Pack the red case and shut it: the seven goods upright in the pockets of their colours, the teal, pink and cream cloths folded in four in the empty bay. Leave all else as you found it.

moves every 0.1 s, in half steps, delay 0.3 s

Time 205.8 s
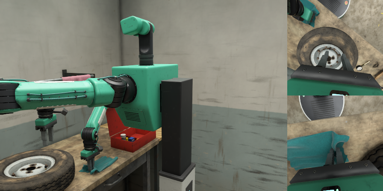C510 R418666554499600499451499413009e441561630 L380607511500600500487500401044e389532421

R503504503500500500497
hold
hold
hold
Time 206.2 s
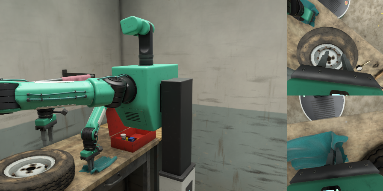C510 R418666554500600500451500413003e441561630 L380607511500600500487500401044e389532421

hold
R505498504
R505490504
R505480504
R506472505501500498500
R508466509501502498500
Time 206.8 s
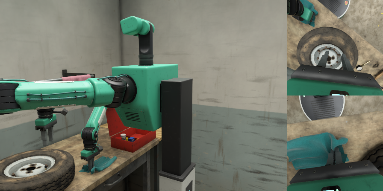C510 R418665554500600500451500413003e441561630 L380607511500600500487500401044e389532421

R508464512
R511462512500502500500
R510464513
R507472511500502500500
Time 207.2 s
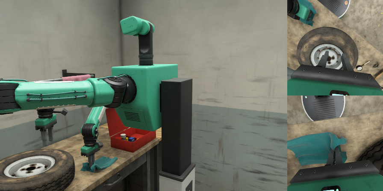C510 R419660556500600500451501413003e441557632 L380607511500600500487500401044e389532421

R505480507e501482506
R505488504
hold
hold
